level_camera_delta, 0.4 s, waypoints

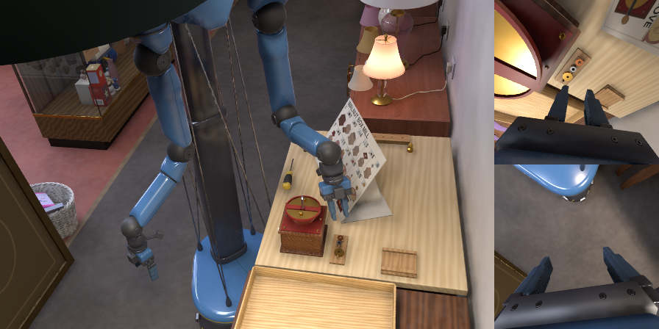R -525 1409 1221, 0 100 0, 71 0 -71, 94. L 187 1170 1194, 12 95 -28, 97 -6 22, 31. Base. Camera 2111, -6 61 79, 99 10 0

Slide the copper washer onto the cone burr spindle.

R500500500 L505588502515547507500 B500500500
